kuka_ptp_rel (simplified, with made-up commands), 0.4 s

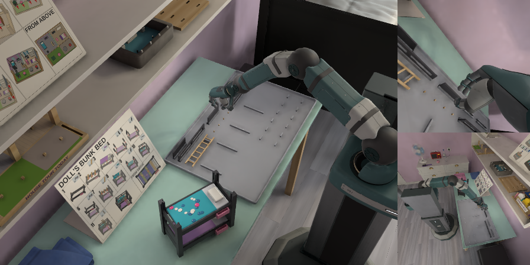R joints 105 66 76 -1 -19, -120 -666 125, -20 0 -98, -1 -100 1, 18, tips 15 31 124, 23 63 125, 6 64 124. Torso joints 757. Base. Camera 1063 32 1508, -55 -37 -75, -56 83 -1

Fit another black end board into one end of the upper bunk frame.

PTP_REL {A1 0.36, A2 12.71, A3 -19.43, A4 6.59, A5 -4.52}
GRIP(4.7)
SET_thumb({thumb_x -0.5, thumb_y 1.8, thumb_z -0.2})
SET_index({index_x 0.5, index_y -1.2, index_z -0.3})
SET_middle({middle_x 0.0, middle_y -2.0, middle_z -0.6})
